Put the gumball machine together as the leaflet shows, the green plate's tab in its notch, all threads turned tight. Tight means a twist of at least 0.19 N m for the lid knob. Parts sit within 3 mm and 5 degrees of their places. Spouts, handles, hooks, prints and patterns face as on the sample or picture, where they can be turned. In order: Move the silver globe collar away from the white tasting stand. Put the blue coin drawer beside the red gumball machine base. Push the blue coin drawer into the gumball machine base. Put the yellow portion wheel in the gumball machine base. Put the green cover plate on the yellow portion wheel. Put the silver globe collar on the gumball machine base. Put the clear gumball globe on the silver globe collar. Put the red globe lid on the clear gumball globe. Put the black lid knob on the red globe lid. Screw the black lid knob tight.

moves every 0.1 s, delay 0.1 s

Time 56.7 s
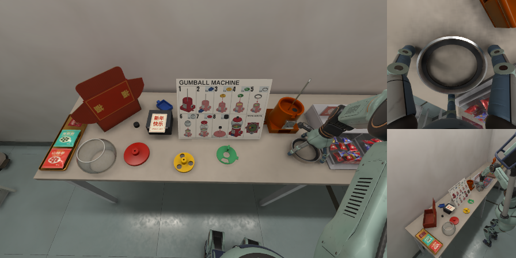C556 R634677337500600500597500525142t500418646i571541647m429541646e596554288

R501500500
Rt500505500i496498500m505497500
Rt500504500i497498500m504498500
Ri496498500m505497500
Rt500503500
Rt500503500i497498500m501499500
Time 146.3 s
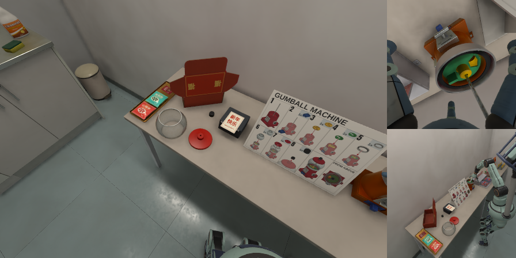C556 R688644279504597526508474596142t500400634i588551634m412550635e616535247

R494459501498499500500t500501500i498499501m503499502
R486457509497498500500t500506503i489494506m511494506
R479459515496497501500t500503501i496498502m503498502
R473465518496496501500t500510505i488493506m512493506
R467472520497496501500t500498500i504502499m496502498
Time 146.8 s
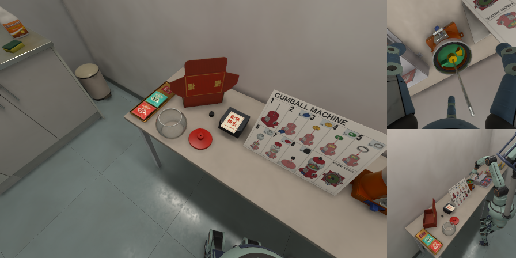C556 R682622282503597522506478597142t500407639i578545640m422545641e605525246

R459479521498497501500t500502501i496498502m505497503
R453484523498498501500t500494497i507504497m493504496
R450488523498498500500
R450491523498498500500
R449492523498498501500i502501499
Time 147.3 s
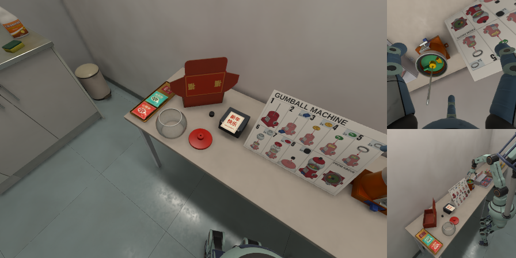C556 R660611293502598518501482598142t500406639i580546640m421546640e587514248

R450493522m499501500
R450494522499499501500
R450495522499498501500
R450496522
R449496522500499501500
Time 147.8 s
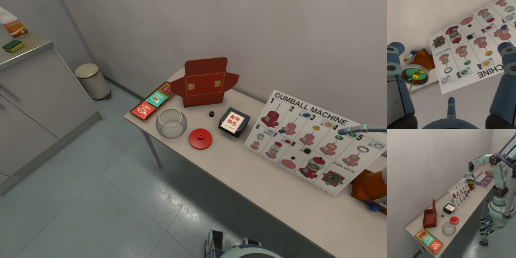C556 R632607306501599515498485599142t500405638i582547639m418548639e571508246

R449497522499499501500
R448497522499499501500
R449497522
R449498522499499501500
R449499521
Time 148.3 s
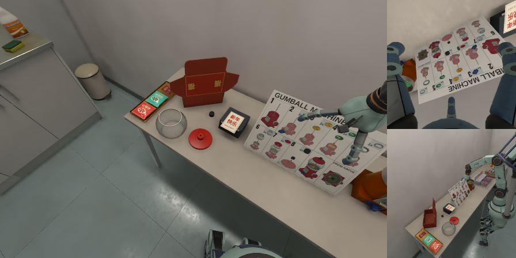C556 R604605318501599513497487599142t500405638i582547639m418548639e561506243

R449500522500498501500
R448500522500498501500
R449501521499499501500
R449502521
R449503521500499501500
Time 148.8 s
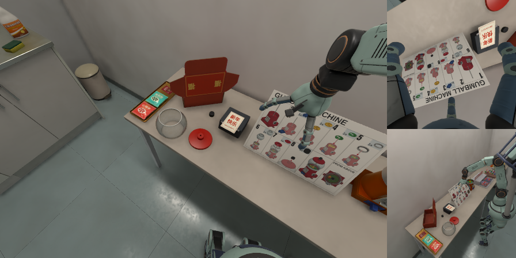C556 R575605329501599511494489599142t500405638i582547639m418548639e556506246

R448505521
R448505521499499501500
R448506521499499501500
R449508521
R449509520500498501500
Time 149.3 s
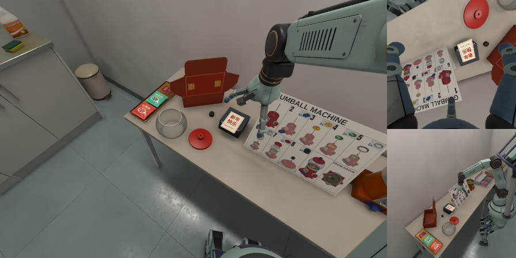C556 R547608340500600510493490599142t500405638i582547639m418548639e551509256

R450510520499498501500
R449512520
R449514520
R450515519500499501500
R450516518
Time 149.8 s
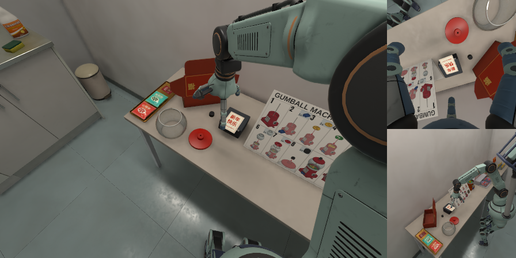C556 R519614351500600508491492599142t500405638i582547639m418548639e541517270

R451518518499499500500
R451520518499498500500
R451522518
R453524517499498501500
R455527516499498501500
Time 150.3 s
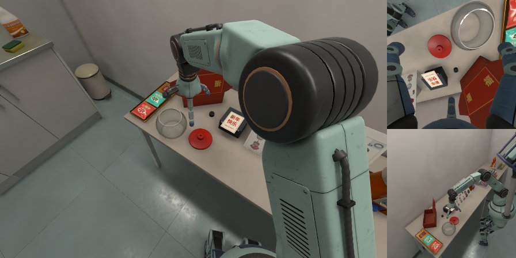C556 R492624361501600506489494599142t500405638i582547639m418548639e527532283

R458531515498498501500
R465536513498497500500
R475537510498496500500
R489529505498497500500
R497519501498498500500
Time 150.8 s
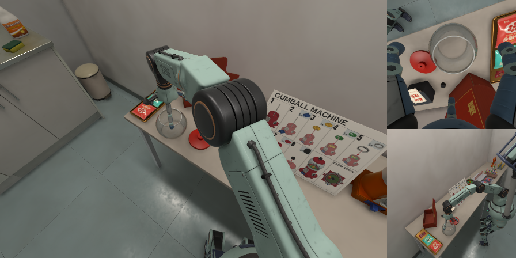C556 R472641369500600501484499599142t500405638i582547639m418548639e513556295

R500510500
hold
hold
hold
hold
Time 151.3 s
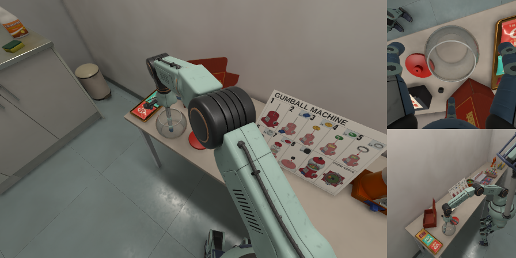C556 R471647369501600499482501598142t500405638i582547639m418548639e512560296

R500510500
R501521501
R501527501
R500526500
R500524499
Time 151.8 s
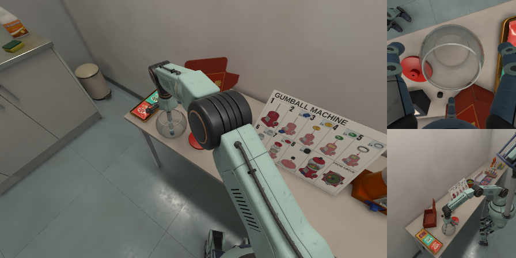C556 R471655369501600499482501598142t500405638i582547639m418548639e511564298

R500519500
R500512500
hold
hold
hold
R500499501t500505504i495497504m505497504
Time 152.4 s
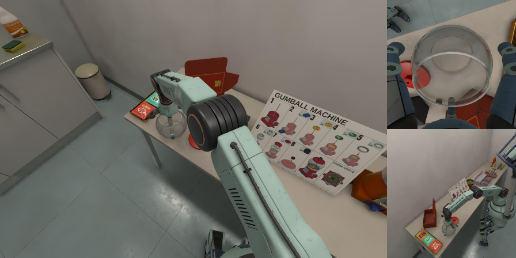C556 R471662369500600500482501598142t500405638i582547639m418548639e510568299

R500498501501500501500
Ri495497504m505497504
Rt500505503i495497504m506497504
Rt500505503i495497504m506497504
Ri494497503m506496503
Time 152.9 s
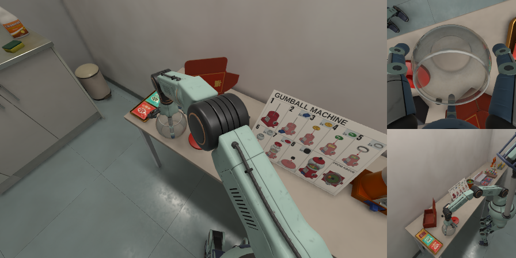C556 R471662369500600500482499598142t500411643i576544644m424544644e511567299

Rt500503502i493496502m506496502
Rt500503502i493496501m505497501
Rt500504502i498499501m499501500
Rt500505502i499500501
Rt500502500i497499501m504498501
Rt500509503i483490505m517490505
